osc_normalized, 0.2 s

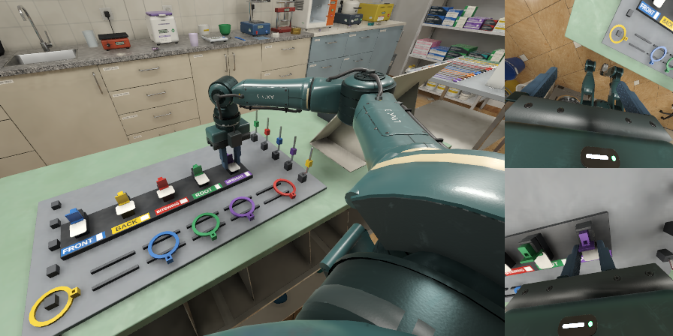R 509 -363 57, -3 1 -100, -17 -98 0, 30. L 362 206 285, 0 0 -100, 0 -100 0, 110. Base. Head -43 40. Camera 91 -58 465, 56 -52 -64, -68 -73 0

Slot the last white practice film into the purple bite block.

[0.005, 0.002, 0.005, -0.003, -0.017, -0.007, 1.00, 0.000, 0.000, 0.000, 0.000, 0.000, 0.000, -1.00, 0.000, 0.000, 0.000, 0.000, 0.000]
